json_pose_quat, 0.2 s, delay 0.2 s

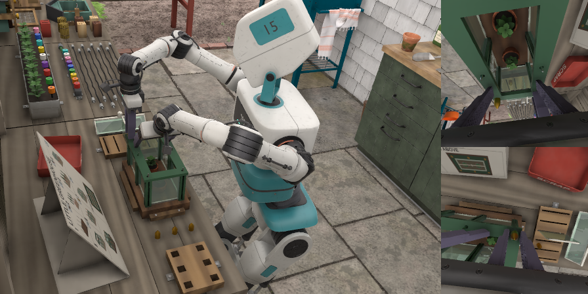R 507 -120 172, -1 0 -100, 17 -99 0, 25. L 439 -60 173, 11 -62 -77, 99 17 0, 100. Base. Camera 614 1207 1079, -26 -77 -58, -96 24 11
{"right": {"position": [0.507, -0.120, 0.172], "rotation": [0.001, 0.997, 0.083, -0.003], "gripper": 0.025}, "left": {"position": [0.439, -0.060, 0.173], "rotation": [0.257, 0.607, 0.720, -0.216], "gripper": 0.100}, "base": [0.000, 0.000, 0.000]}

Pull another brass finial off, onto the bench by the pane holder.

{"right": {"position": [0.508, -0.121, 0.181], "rotation": [0.000, 0.996, 0.084, -0.002], "gripper": 0.000}, "left": {"position": [0.438, -0.060, 0.160], "rotation": [0.250, 0.611, 0.722, -0.209]}}
